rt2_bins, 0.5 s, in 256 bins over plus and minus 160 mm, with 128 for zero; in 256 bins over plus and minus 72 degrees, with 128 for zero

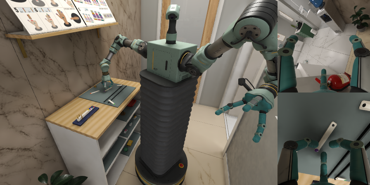R 217 -608 34, 0 0 -100, -31 95 0, 31, tips 0 -24 133, 21 12 133, -20 12 133. L 250 522 392, 90 -12 -41, -26 -92 -30, 142, tips 0 82 147, 71 -41 147, -71 -41 147. Base. Camera 761 600 732, -53 -68 -51, -78 63 -1

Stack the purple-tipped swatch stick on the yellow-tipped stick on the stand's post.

0 128 129 127 128 128 128 200 128 128 128 128 128 128 128 128 128 128 128 128 128 128 128 0 128 128 128 128 128 128 128 128 128 128 128 128
